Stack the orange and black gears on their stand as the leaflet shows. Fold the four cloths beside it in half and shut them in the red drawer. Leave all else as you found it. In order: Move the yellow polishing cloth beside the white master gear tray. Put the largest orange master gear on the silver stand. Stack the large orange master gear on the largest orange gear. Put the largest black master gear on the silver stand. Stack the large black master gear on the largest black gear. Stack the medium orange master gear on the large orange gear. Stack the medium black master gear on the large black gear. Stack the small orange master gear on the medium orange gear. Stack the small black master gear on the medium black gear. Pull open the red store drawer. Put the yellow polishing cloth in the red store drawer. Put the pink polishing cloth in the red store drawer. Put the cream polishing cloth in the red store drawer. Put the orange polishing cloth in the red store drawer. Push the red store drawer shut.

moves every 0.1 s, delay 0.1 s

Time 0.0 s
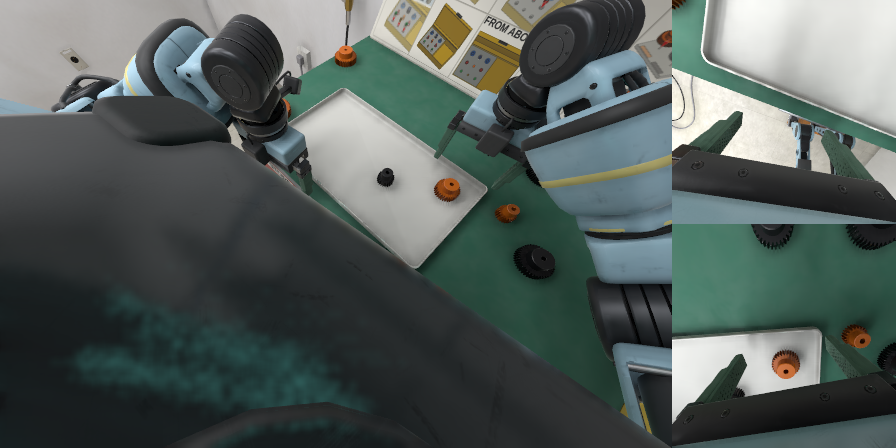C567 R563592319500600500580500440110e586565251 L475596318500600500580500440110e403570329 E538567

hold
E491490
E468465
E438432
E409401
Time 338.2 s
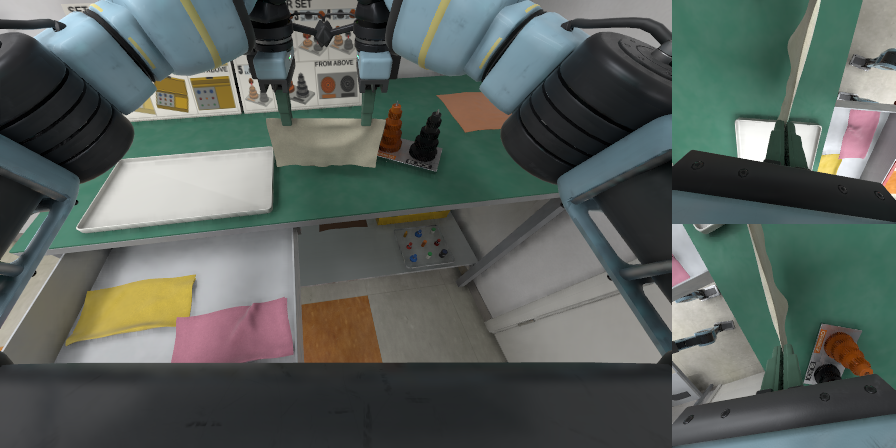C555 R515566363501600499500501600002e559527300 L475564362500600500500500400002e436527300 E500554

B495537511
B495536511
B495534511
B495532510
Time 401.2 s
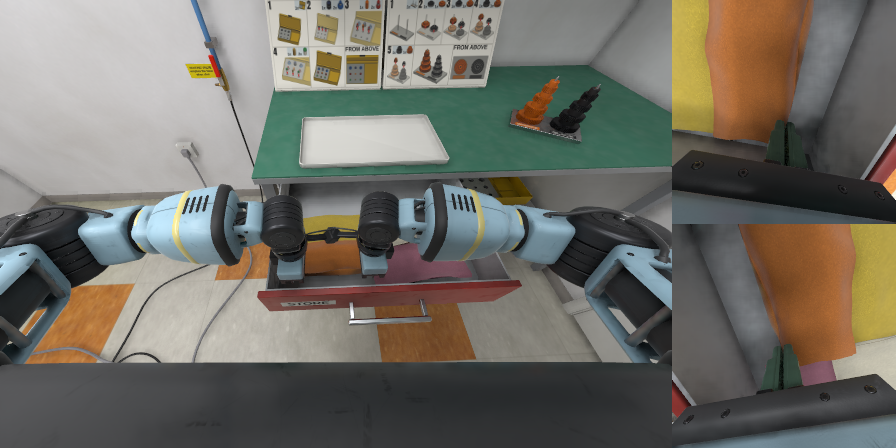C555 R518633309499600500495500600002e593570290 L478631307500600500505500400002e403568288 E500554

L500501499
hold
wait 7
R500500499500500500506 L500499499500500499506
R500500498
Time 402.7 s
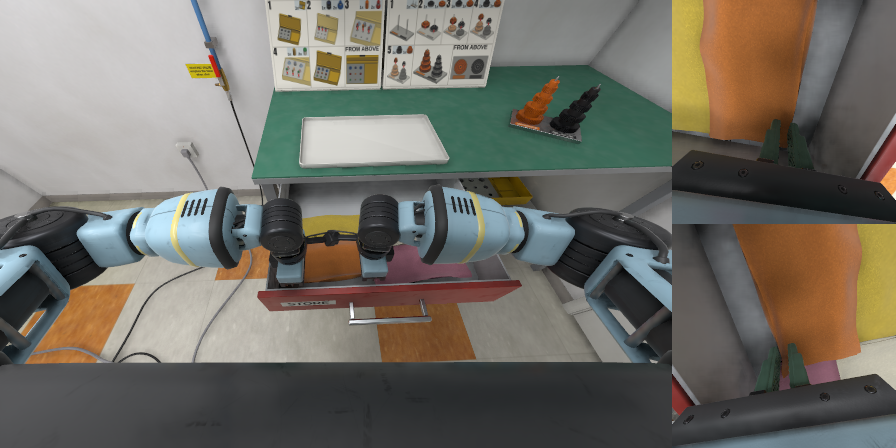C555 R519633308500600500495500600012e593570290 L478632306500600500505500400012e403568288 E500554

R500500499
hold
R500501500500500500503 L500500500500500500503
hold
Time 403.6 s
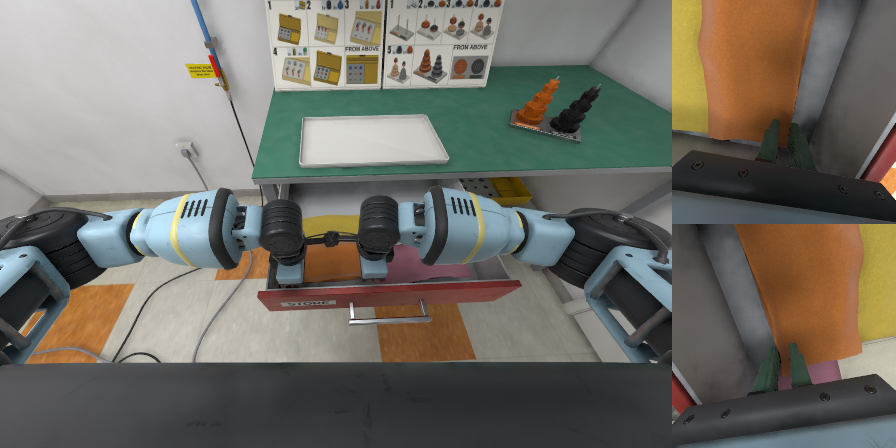C555 R519634308500600500495500600015e593570290 L478632305500600500505500400015e403568287 E500554

R500499495499500500500 L500499495
R500497493499500500503 L500498494500500500503
R500495493 L500496493
R501493494 L500493494
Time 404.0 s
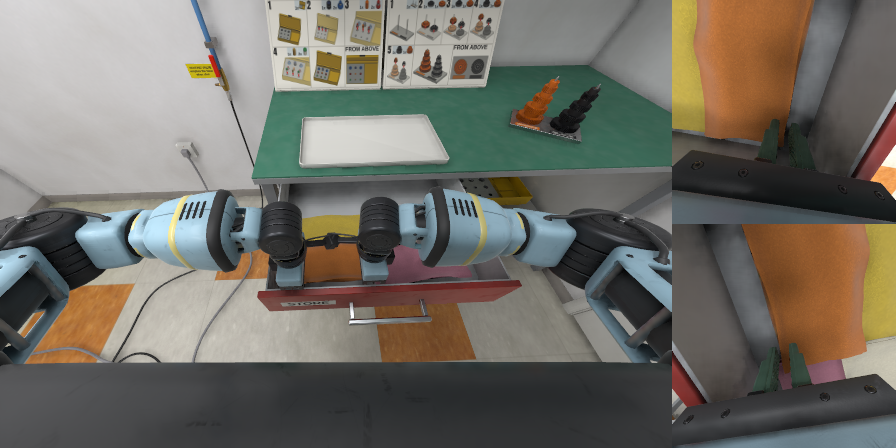C555 R519633305500600500495500600016e594570290 L478631303500600500505500400016e402568287 E500554

R501491496 L500491496
R500490498 L500489498
R500489501 L500489500
R500488501e501491503 L500488502
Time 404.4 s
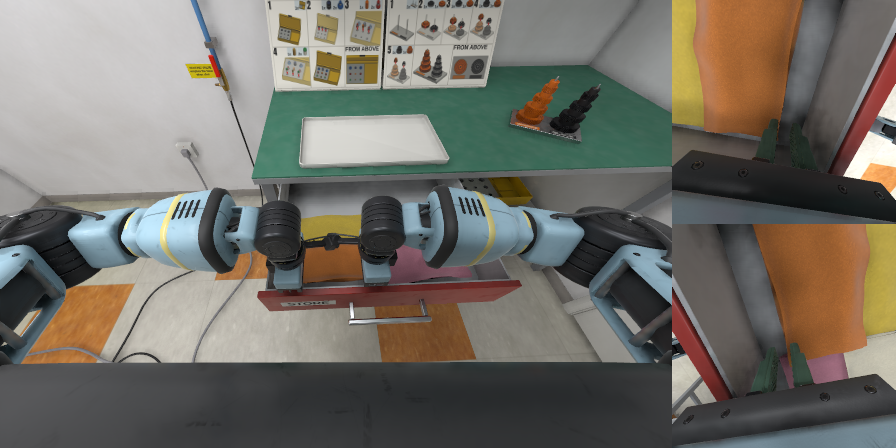C555 R519629304500600500495500600018e594569290 L478628301500600500505500400018e402567287 E500554

R500488501 L500488502
R500488502 L500488502
R500488502 L500488502
R500488501 L500488502
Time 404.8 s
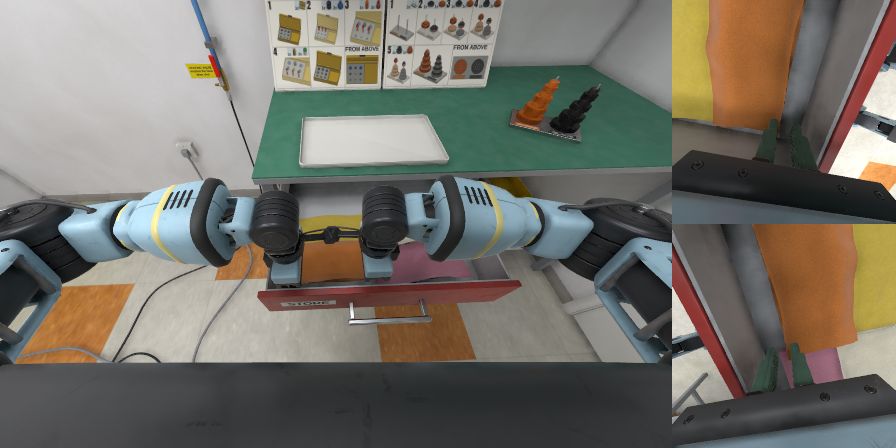C555 R519624304500600500495500600018e595566291 L478623302500600500505500400018e401565288 E500554

R500488501 L500488501
R500488501 L500488501
R500488501 L500488501e500491503
R500488501 L500488501
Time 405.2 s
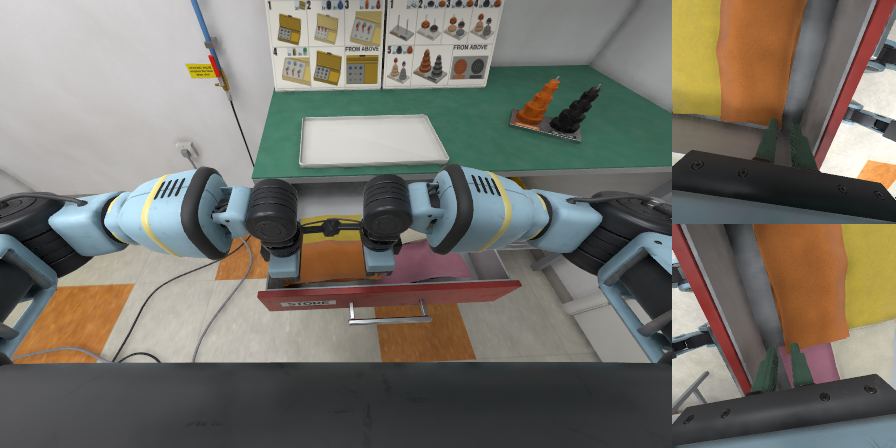C555 R519619305500600500495500600018e595563292 L478617303500600500505500400018e401562289 E500554

R500488501 L500488501
R500488501 L500488500
R500489500 L500489500
R500491500 L500491501
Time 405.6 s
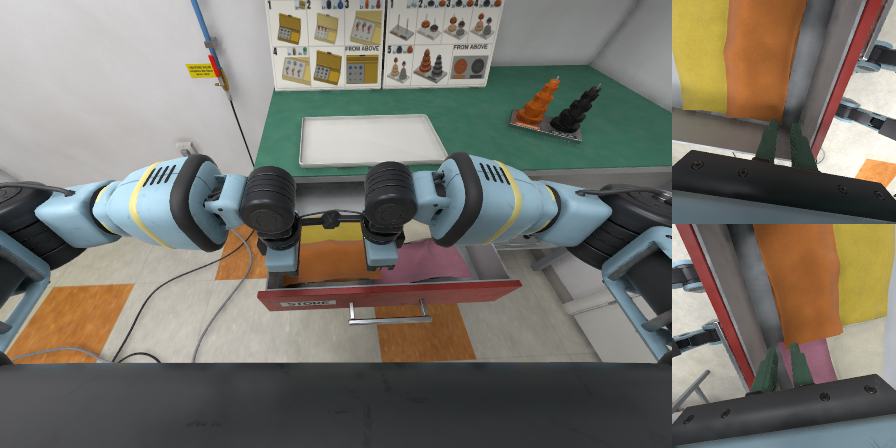C555 R519614305500600500495500600018e595561293 L478612303500600500505500400018e401559290 E500554

R500494501 L500494501
R500496501 L500496501
hold
hold
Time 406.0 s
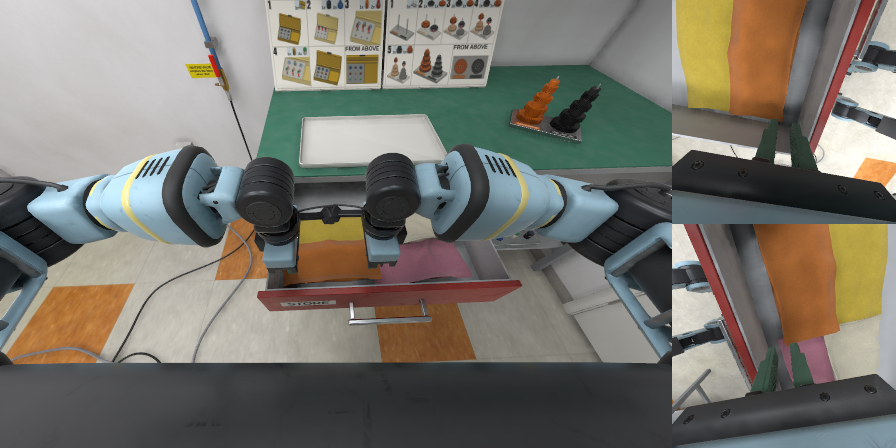C555 R519611305500600500495500600018e595559293 L478609303500600500505500400018e401557290 E500554

hold
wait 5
R501499497501501500500 L498498500
R502499493503501500503 L496496500500500500503
R503500489505500499500 L493493501
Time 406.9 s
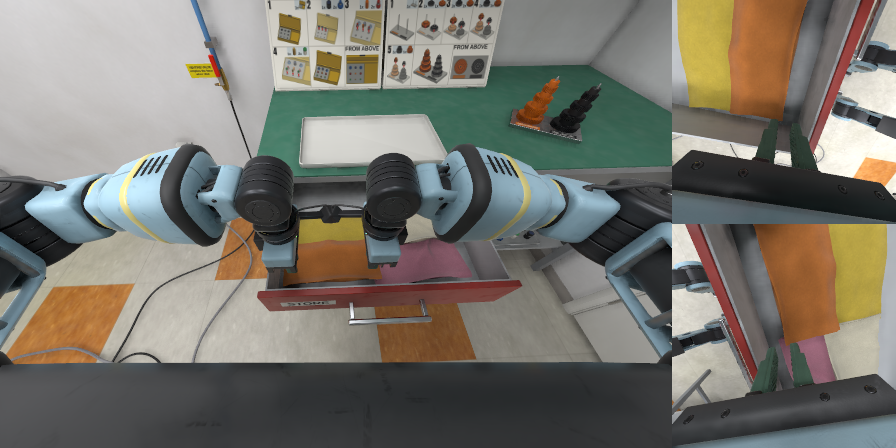C555 R519610304500600501496499600018e595559293 L477608303500600500505500400018e401557290 E500554

R504500484507500497503 L490490501
R506499480509501497500e501496500 L486488502
R506499478511501497503 L484487502500500500504
R506501478511501496500 L483487503
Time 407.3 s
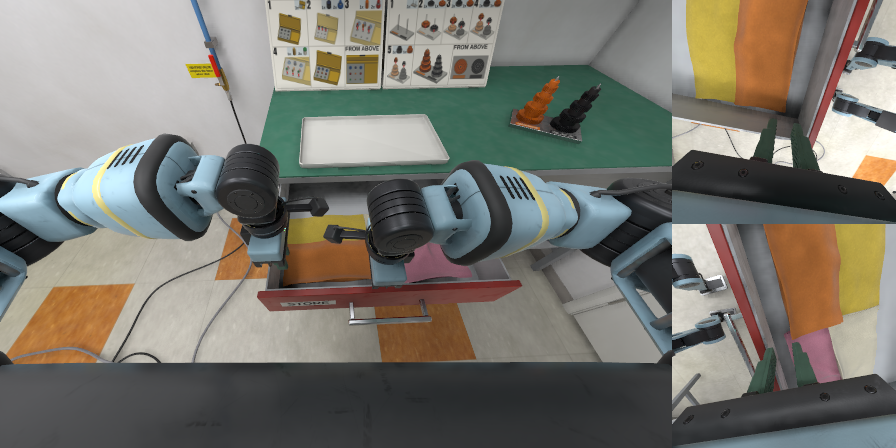C555 R521610297504599512497488599027e596559292 L473604304500600500505500400025e397555289 E500554

R504503479511500497503 L482488503
R502505482511501497500e487499505 L481490503
R501507484511501497503e483491509 L480491503500500500504
R500507485512501497500e479489511 L479492503
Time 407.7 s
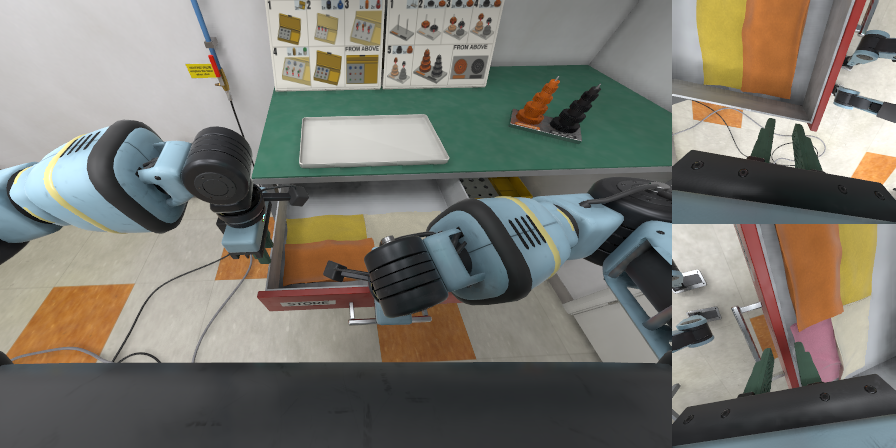C555 R523612289508595529497471596033e593559294 L465599305500600500505500400029e390552285 E500554

R500508485512501498503e475491510 L478493503500500500503
R500508486511501498500e471493509 L478493503
R500508486511501497500e467495509 L478493503
R499508487512501498500e464497508 L478494503
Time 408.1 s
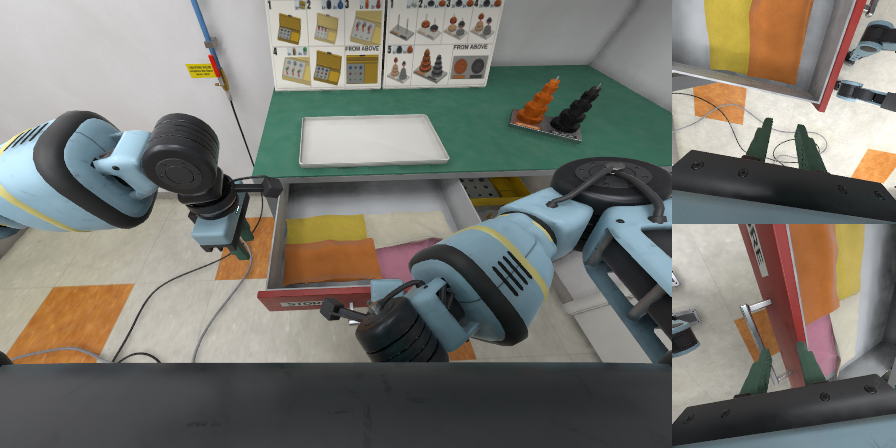C555 R523615283512588545497455589036e583555298 L455596306501600500505500400032e383549280 E500554

R499509489512501499503e461498505 L478495502500500501504
R499511491512501499500e459500503 L477497502
R499511492512502498500e459503502 L476497502
R499511493512502499500e458504498 L476498502
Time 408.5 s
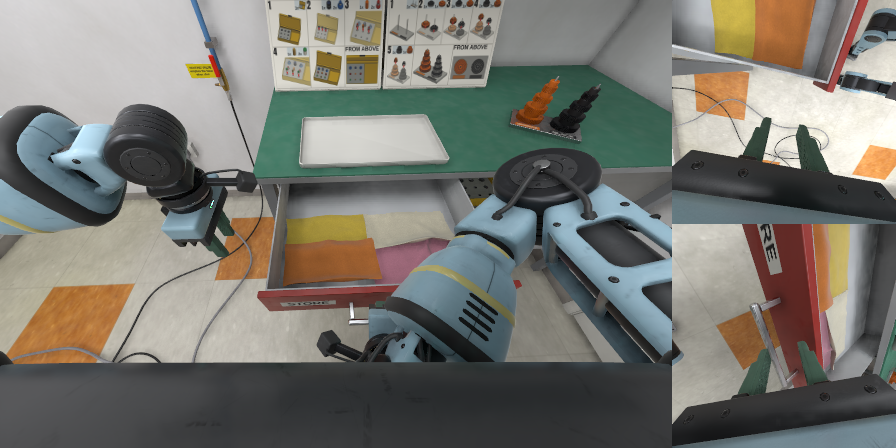C555 R523620278515578561497439579039e566555300 L445594307500600500504500400036e377548274 E500554

R498511493511501499503e453498496 L477498502500500500503
R498510494510501499500e452493495 L479499501
R499508496509501499500e456493492 L481499501
R500506498507501499500e468495493 L487499501
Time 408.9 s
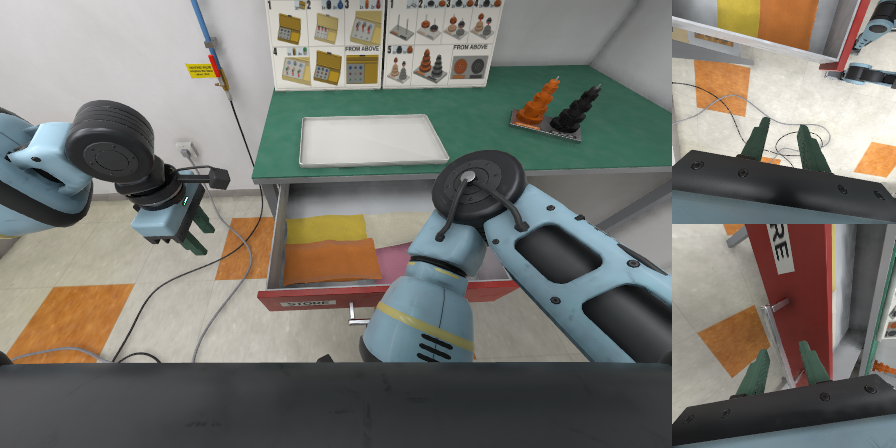C555 R522624275517567572498427568042e547554299 L436593308500600500504500400039e371547267 E500554

R500504498504500500500e480497495 L492499501
R500502499501500500500e491499497
L499500500
hold
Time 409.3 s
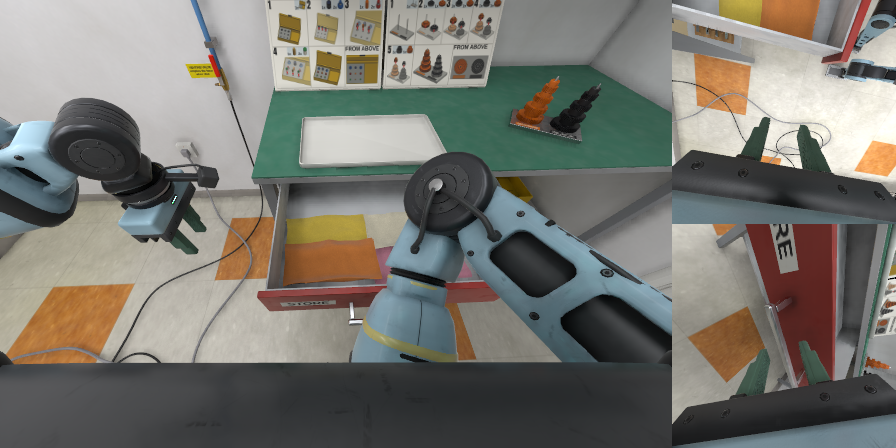C555 R522625275517563576498423564042e537553296 L433593308500600500504500400039e369546264 E500554

hold
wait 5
R500501500
R501502501
R501504503
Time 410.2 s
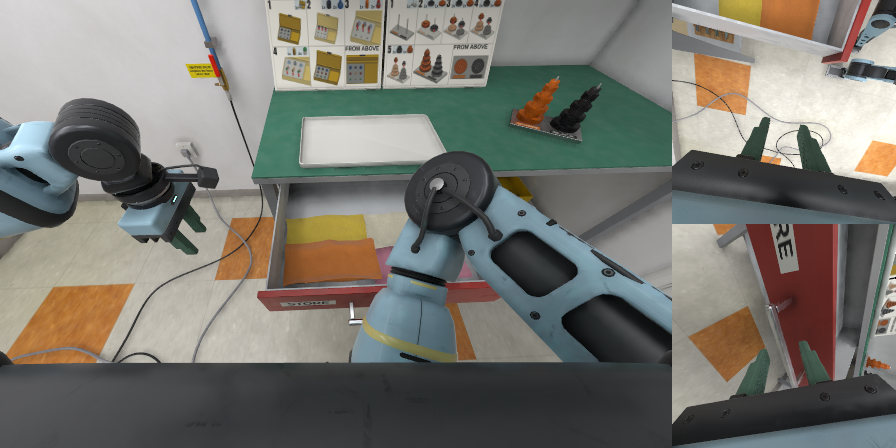C555 R522625275517563576498424564042e537553296 L433593308500600500504500400039e369546264 E500554

R501505506500500500497
R502506507
R502507507
R502508508
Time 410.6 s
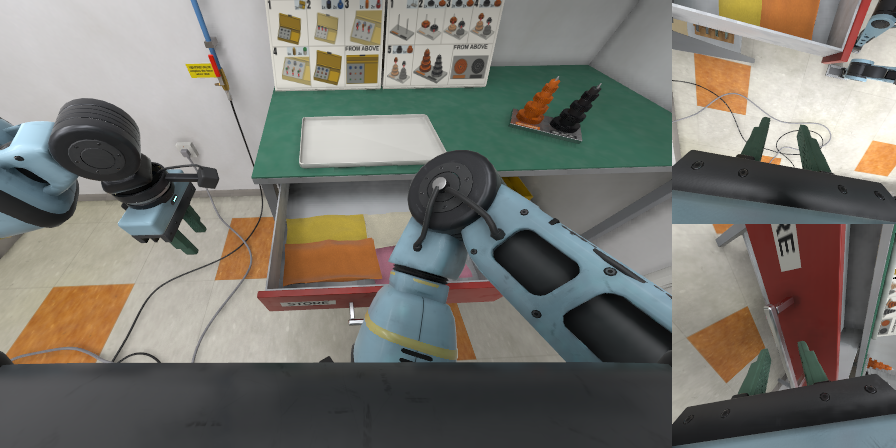C555 R523628277517563576498424564039e538552297 L433593308500600500504500400039e369546264 E500554

R502507508
R502506507
R502505506
R501504504
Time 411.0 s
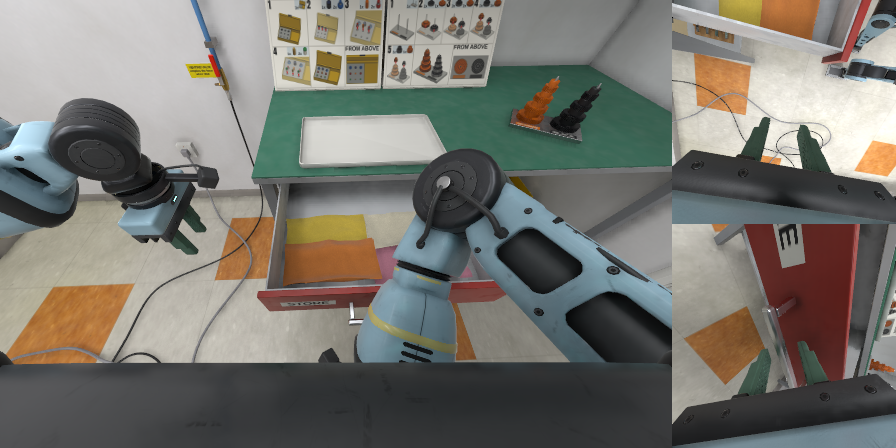C555 R523631281517563576498423564039e540552297 L433593308500600500504500400039e369546264 E500554

R501503502500500499500
hold
hold
hold
R500500500500500500495
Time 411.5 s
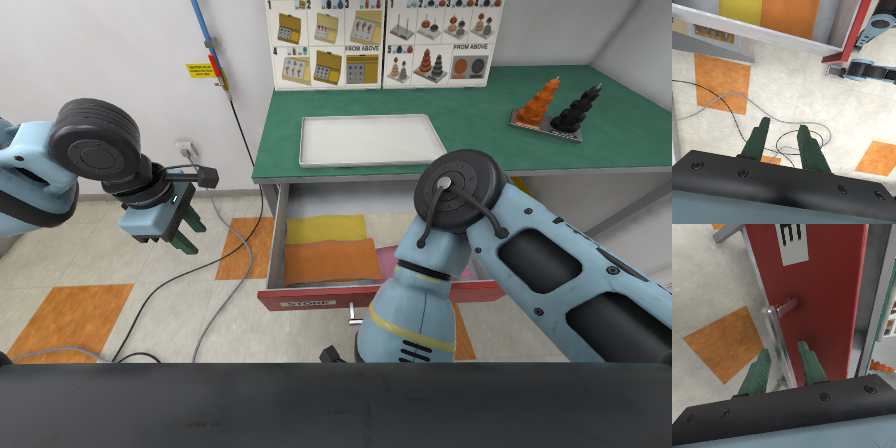C555 R524632281518563576497424564039e540552297 L433593308500600500504500400039e369546264 E500554

hold
R500500500500500500495
hold
R500500500500500500495
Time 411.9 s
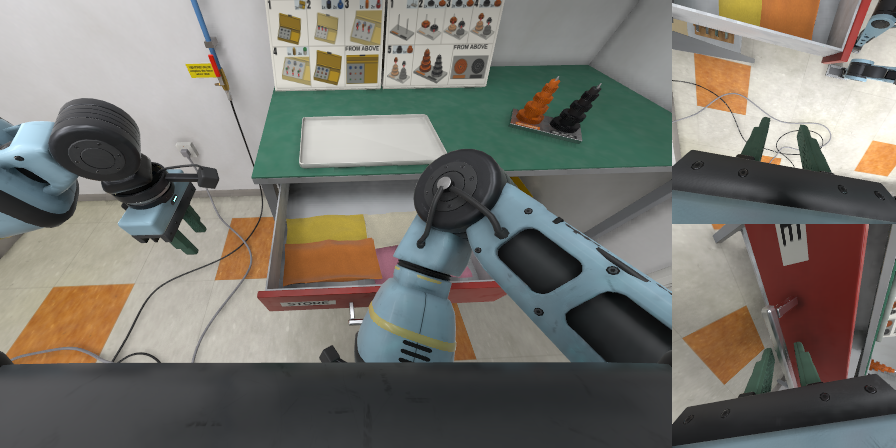C555 R524632281518563576497424564029e540552297 L433593308500600500504500400039e369546264 E500554

hold
R500500500500500500495
hold
R500500500500500500495
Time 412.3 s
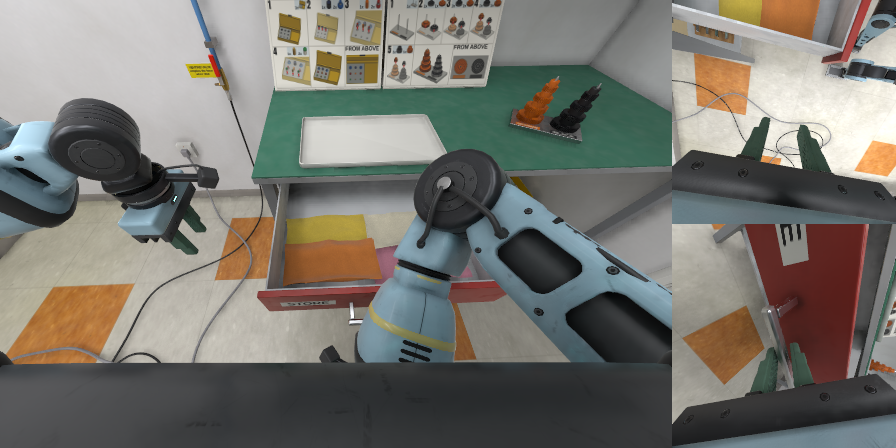C555 R524632281518563576497424564019e540552297 L433593308500600500504500400039e369546264 E500554

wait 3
R500500500500500501495
hold
hold
R500500501
R499500503
R499500508
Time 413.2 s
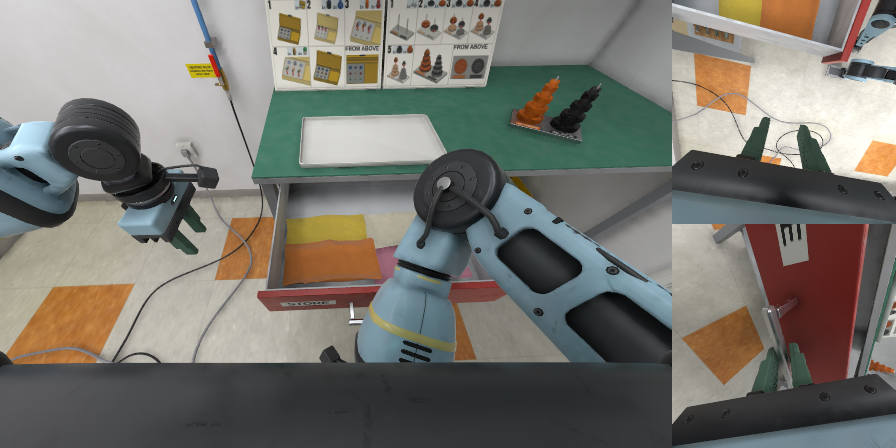C555 R524632282518563576497423564017e540552297 L433593308500600500504500400039e369546264 E500554

R499500513
R499500517
R499500519
R499500520
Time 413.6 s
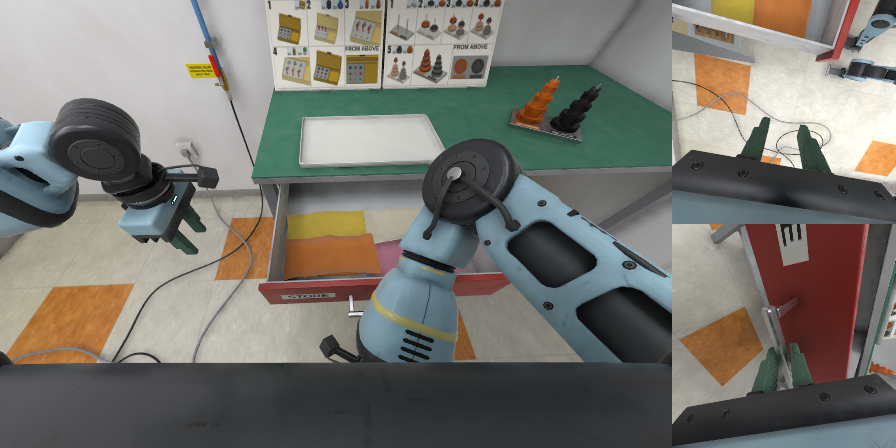C555 R524632287518563576497424564017e542550298 L433593308500600500504500400039e369546264 E500554

R499500521
R499500521
R499500522
R499500521
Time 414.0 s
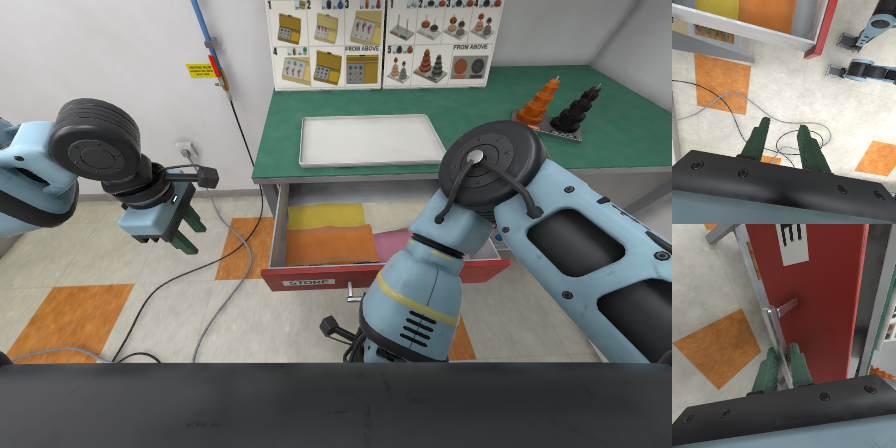C555 R523632295517563575497424565017e546545300 L433593308500600500504500400039e369546264 E500554

R499500521
R499500521
R499500521
R499500521
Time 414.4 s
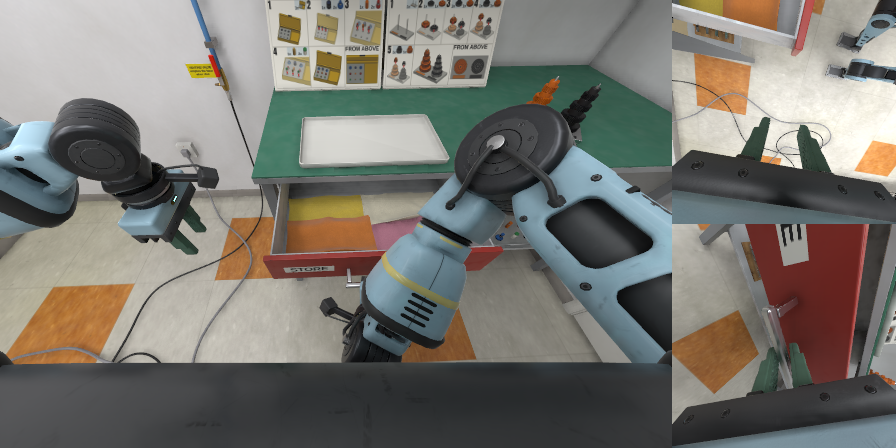C555 R523632303517563575497424565017e550542300 L433593308500600500504500400039e369546264 E500554

R499500521
R499500521
R499500521
R500500520
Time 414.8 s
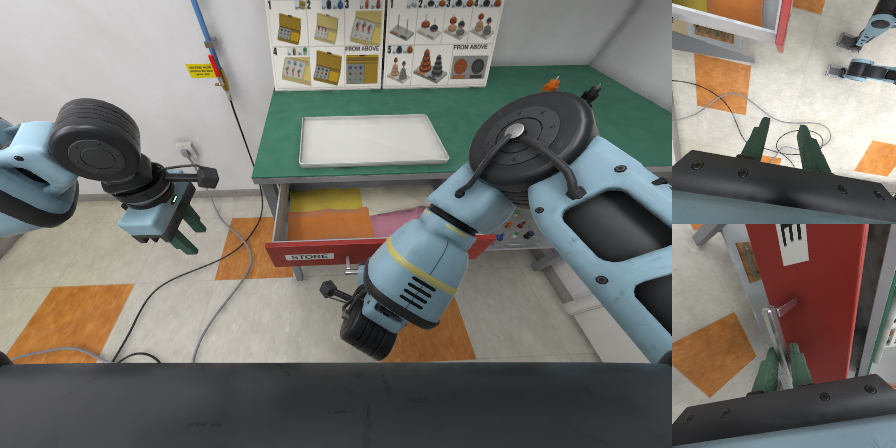C555 R522632311517563575497424565017e553539301 L433593308500600500504500400039e369546264 E500554

R500500520
R500500521
R500500521
R500500521
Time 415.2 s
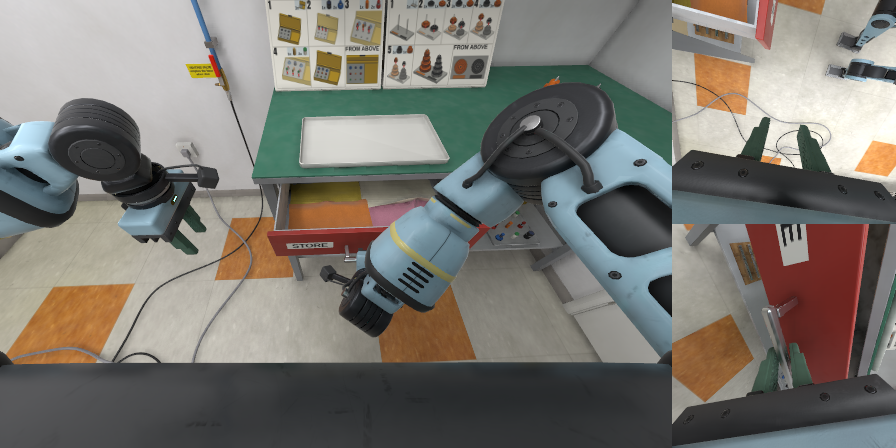C555 R522632320517563576497424565017e556537301 L433593308500600500504500400039e369546264 E500554

R500500520
R500500520
R500500520
R500500521501501500500
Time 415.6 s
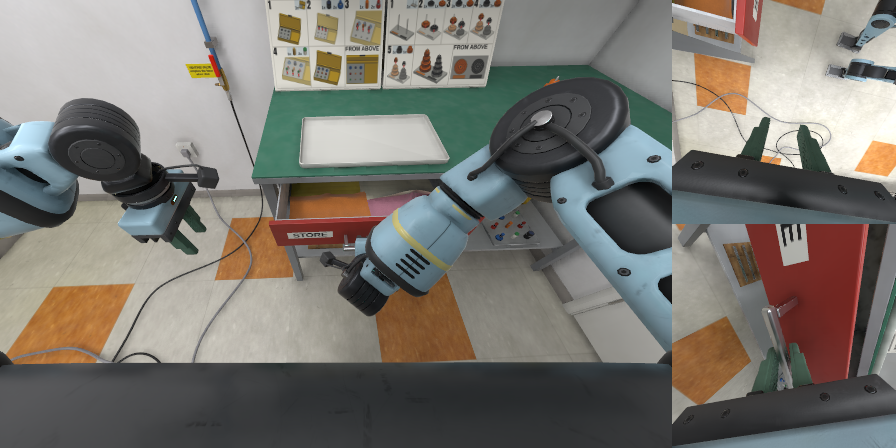C555 R522632328517563576497424565017e558536301 L433593308500600500504500400039e369546264 E500554

R500500521
R500500521
R500500520
R500500520
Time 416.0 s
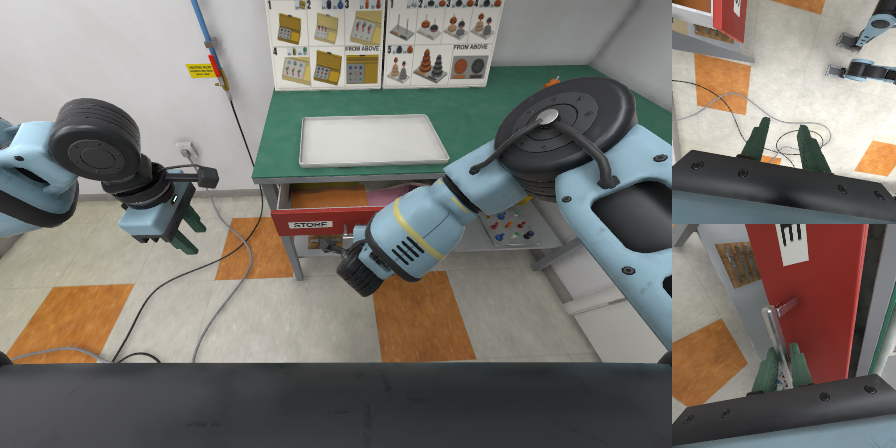C555 R521632336517563576497423564017e559536301 L433593308500600500504500400039e369546264 E500554

R500500520
R500500520
R500500521
R500500521
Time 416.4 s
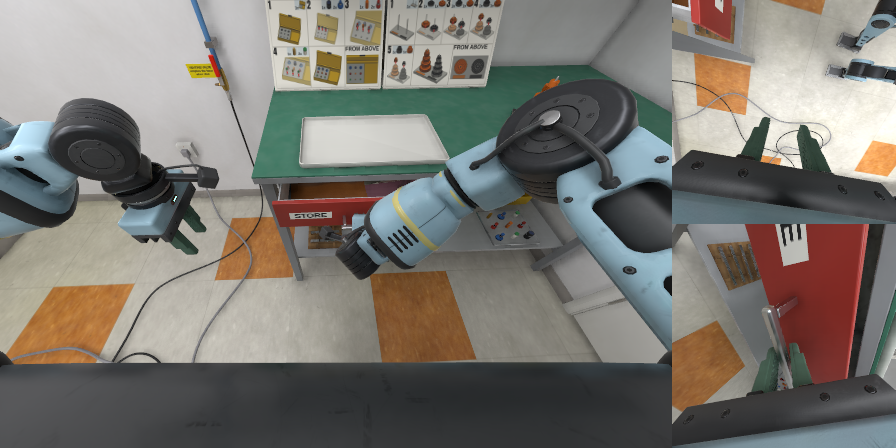C555 R521632344518563576497423564017e560537301 L433593308500600500504500400039e369546264 E500554

R500500520
R500499520
R500499520
R500499519
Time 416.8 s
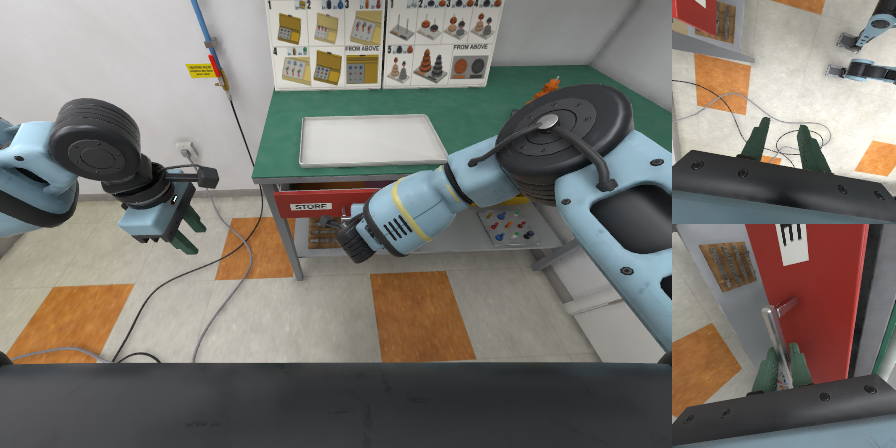C555 R520632352518563576497424564017e560538301 L433593308500600500504500400039e369546264 E500554

R500499517
R501499514
R501499510
R501499506
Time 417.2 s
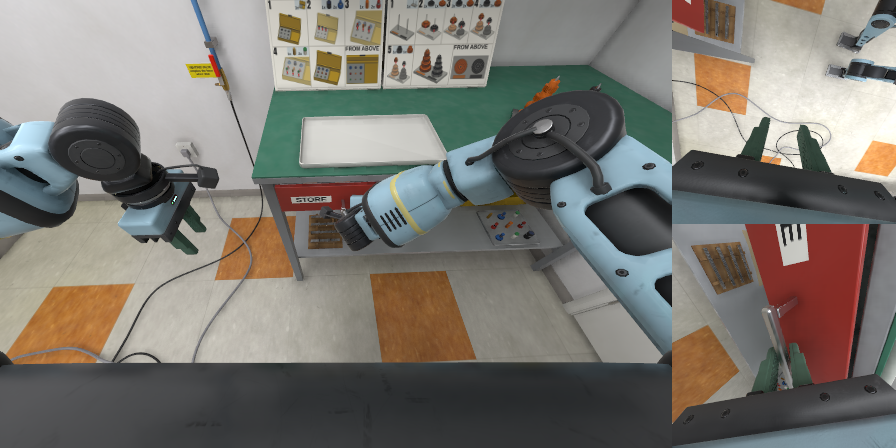C555 R520631359518563576497423564017e560539301 L433593308500600500504500400039e369546264 E500554

hold
hold
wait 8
R501499502e506505500
R501499503e509507500
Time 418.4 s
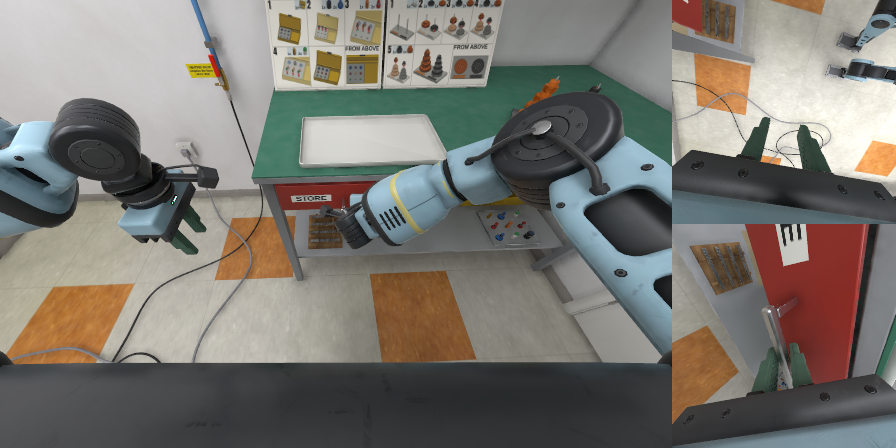C555 R520632359517563576497423564017e560539301 L433593308500600500504500400039e369546264 E500554

R501499504e508507500
R501499505e506507500
R501499505e506507500
R501499505e505507500
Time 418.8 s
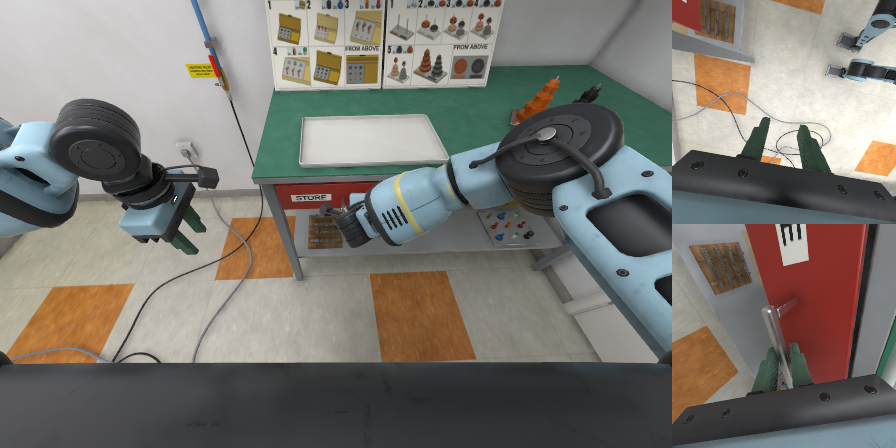C555 R520632360518563576497423564017e563543301 L433593308500600500504500400039e369546264 E500554

R501499505e507506499
R501499505e507506499
R501499505e507505499
R501499505e507506499
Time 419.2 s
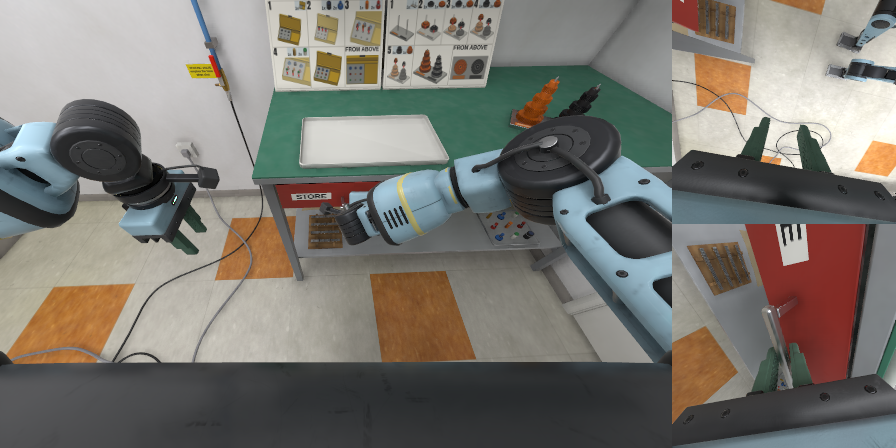C555 R520632362518563576497423564017e565546301 L433593308500600500504500400039e369546264 E500554

R501499505e506507499
R501499505e505507499
R501499505e505506499
R501499505e505506499
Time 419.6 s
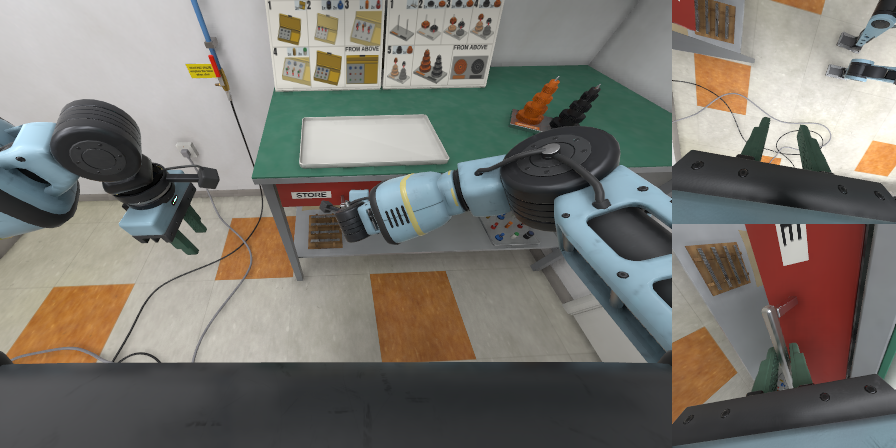C555 R520632363518563576497423564017e567549301 L433593308500600500504500400039e369546264 E500554

R501499505e504506499
R501499506
R501499508
R500500501500500500500
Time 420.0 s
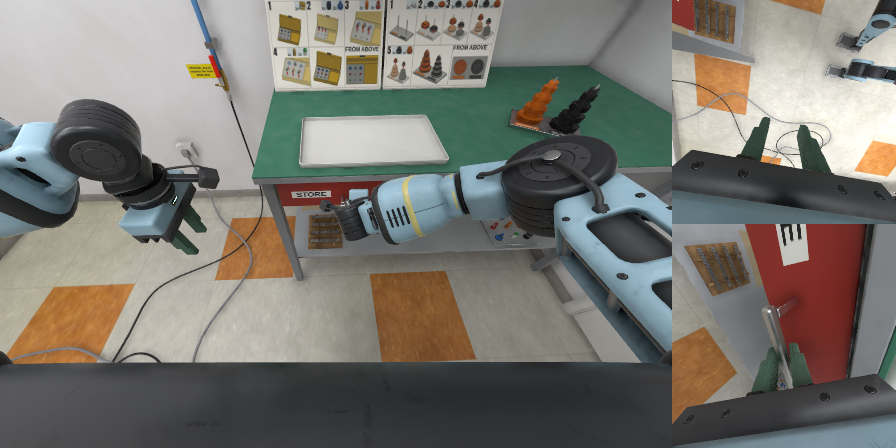C554 R520632364518563576497424564017e568551301 L433593308500600500504500400039e369546264 E500554

hold
hold
R501500501
hold
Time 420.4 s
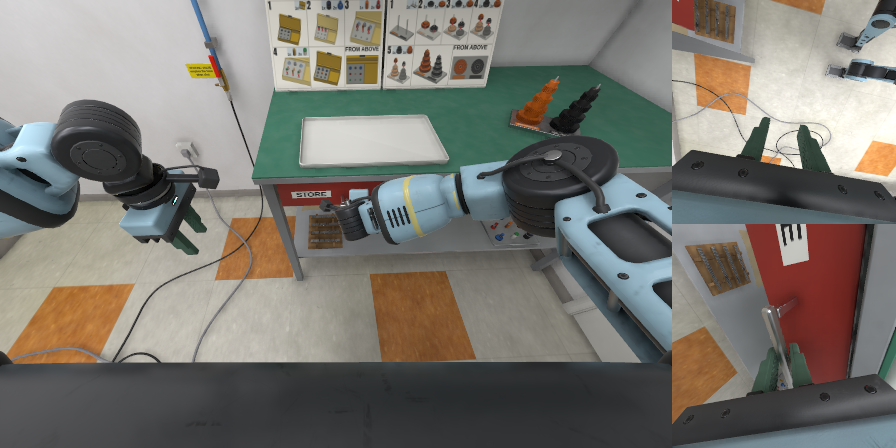C555 R520632364518563575497424565017e568551301 L433593308500600500504500400039e369546264 E500554

hold
R500500500
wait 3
R500500500500500500520
hold
hold
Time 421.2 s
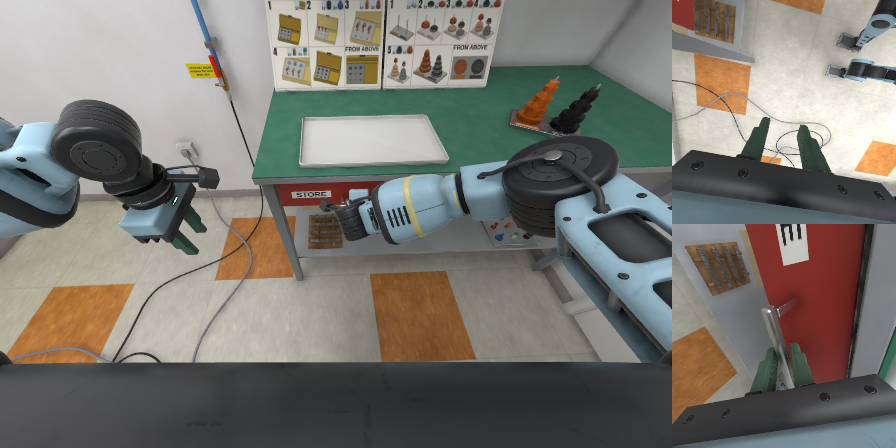C555 R520632364518563575497424565026e568551301 L433593308500600500504500400039e369546264 E500554

hold
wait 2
R500498498
R500495496501500500500
R499492492
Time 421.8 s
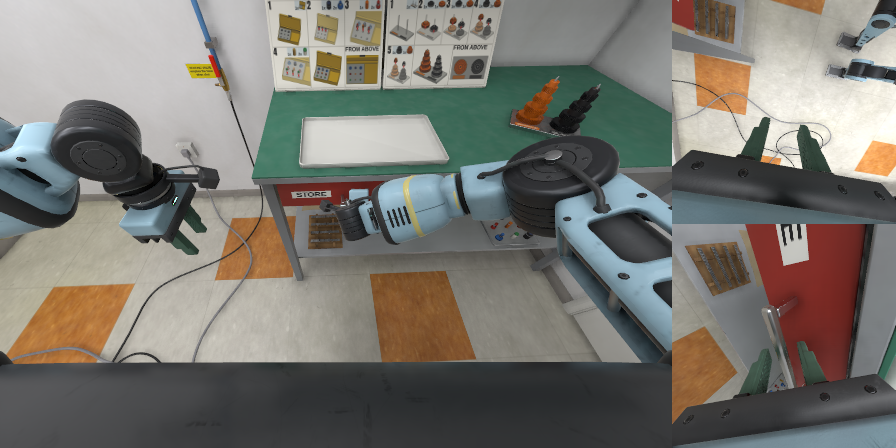C555 R520632363518563575497424565037e568551301 L433593308500600500504500400039e369546264 E500554

R497490487
R497487484499500501500
R498486482498500501503
R501487481497499501500
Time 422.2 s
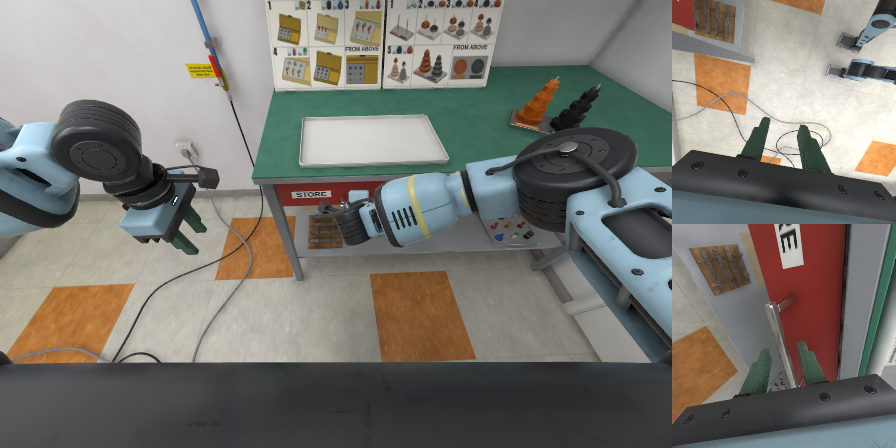C555 R519627358517563576497423564037e571548301 L433593308500600500504500400039e369546264 E500554

R504488480496498501500e514485499
R506488480495498502500e517483498
R508489480494498503504e520484497
R509490480493498503500
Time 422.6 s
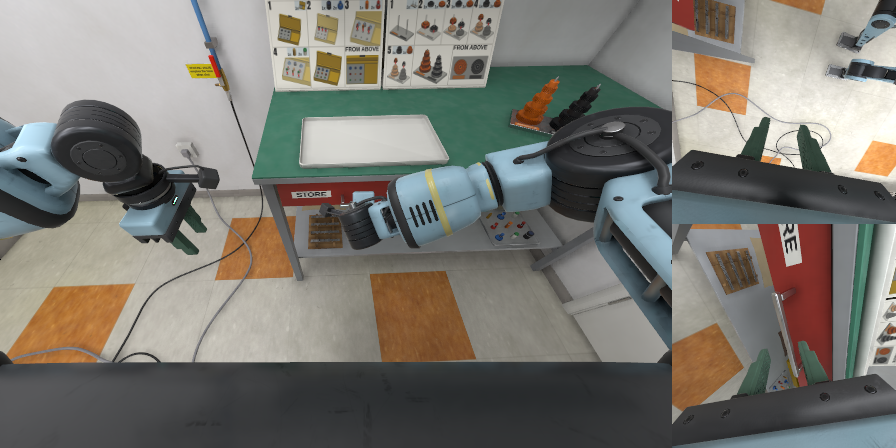C555 R521622350514567572497427568040e576542301 L433593308500600500504500400039e369546264 E500554

R509490480493497503503
R509489480493497503500
R509489480493498503503
R509489480493498503500
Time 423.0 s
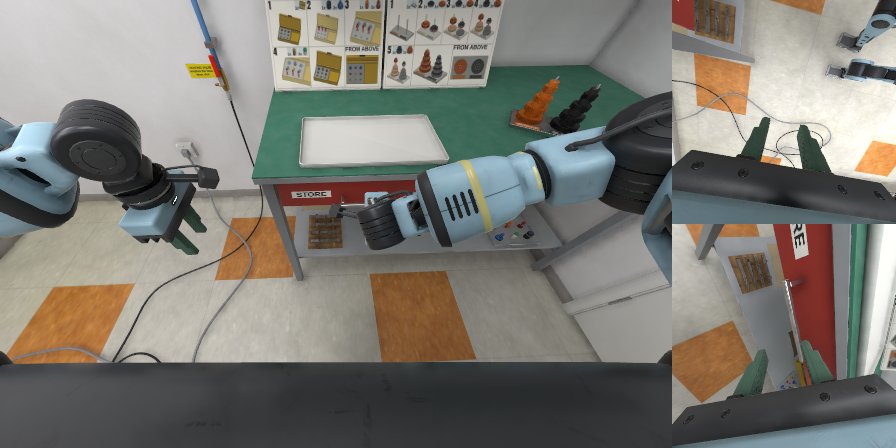C555 R524617341508575566497434575047e586536298 L433593308500600500504500400039e369546264 E500554

R508489480493497503500
R509490479493497503500e520487491
R509490480493498503504e517487491
R508491482494498502500
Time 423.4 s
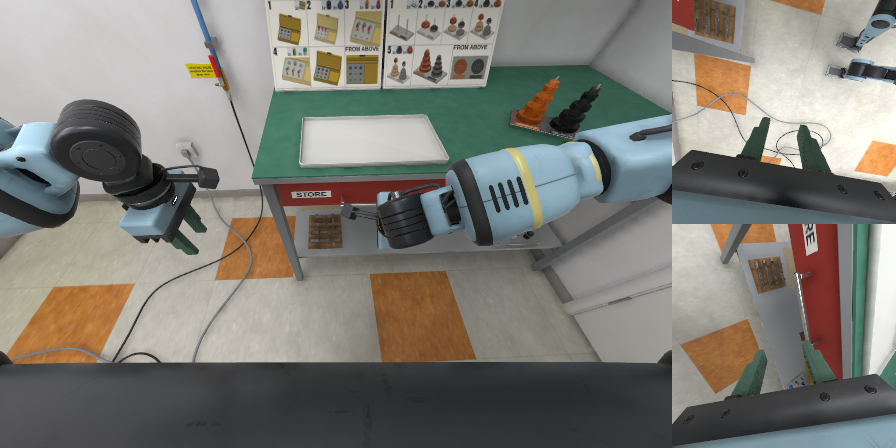C555 R528612332502581558497442581050e595531295 L433593308500600500504500400039e369546264 E500554

R507492485495498502500
R505494489496498501500 L500500500
R503496493497499501500
hold
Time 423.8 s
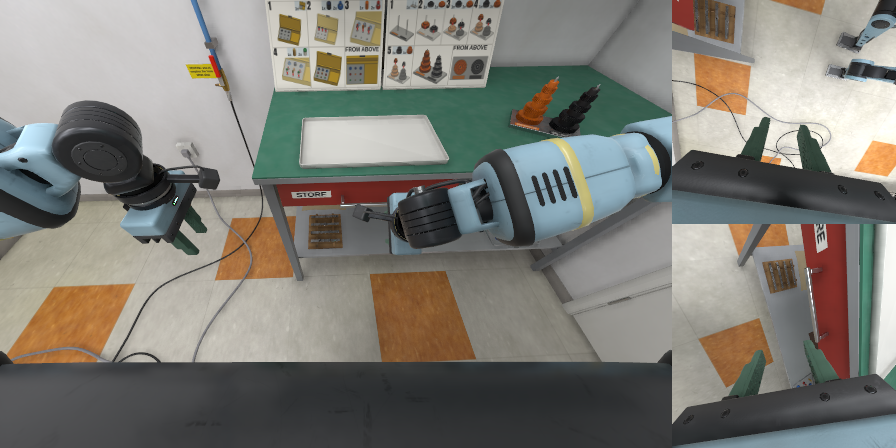C555 R531609326498586552496448585054e601528291 L433593308500600500504500400039e369546264 E500554

hold
R500500500
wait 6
E499499
E484493
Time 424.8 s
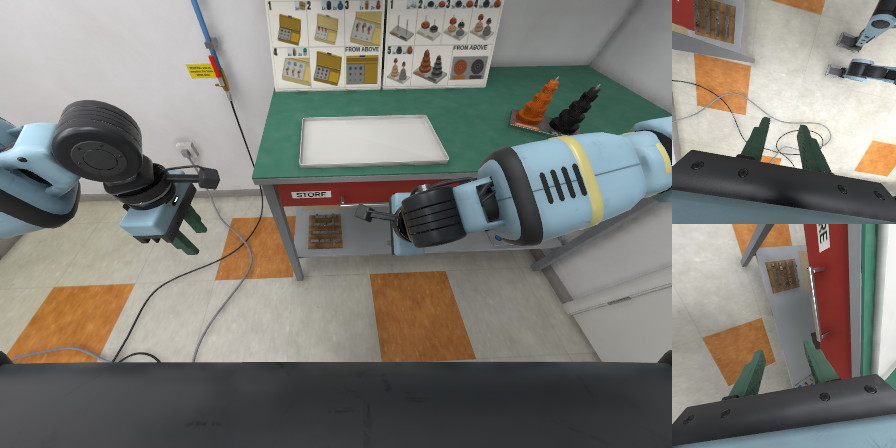C555 R532609325498586550497449586054e602527291 L433593308500600500504500400039e369546264 E500554

E455482
E424470
E404462
E406463
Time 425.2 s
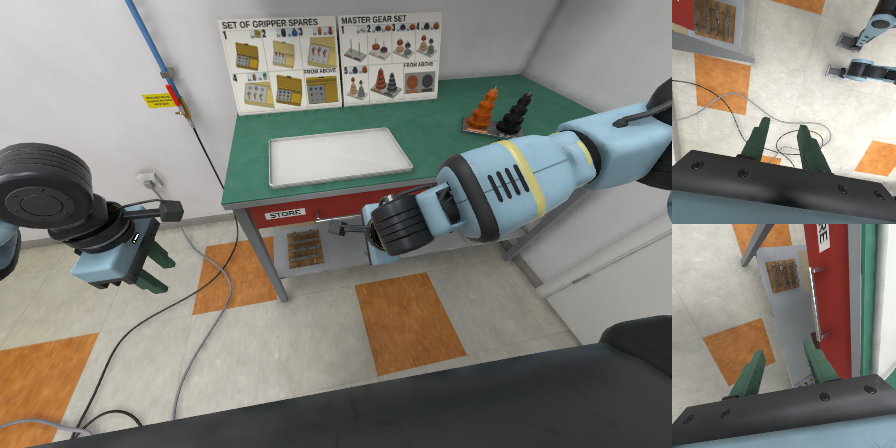C550 R513610328488586549480450584054e589529309 L419595292500600500524500403039e365548236 E489550

E430472
hold
hold
hold
